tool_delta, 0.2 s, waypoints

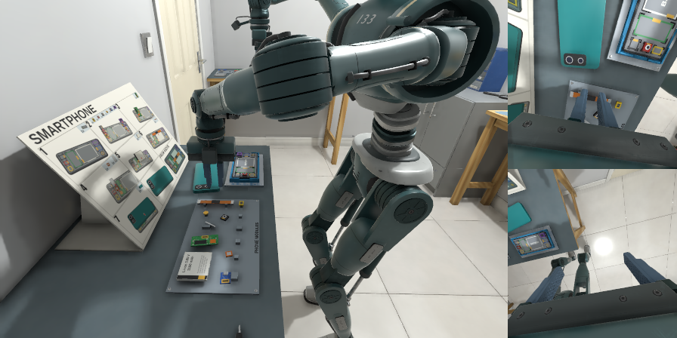R 19 148 1005, 0 100 0, 3 0 100, 110. L -101 367 564, 0 100 1, 100 0 -2, 19. Base. Camera 1280, 0 50 86, 100 0 0

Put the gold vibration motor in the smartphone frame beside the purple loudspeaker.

R500500501 L448488503499500500500
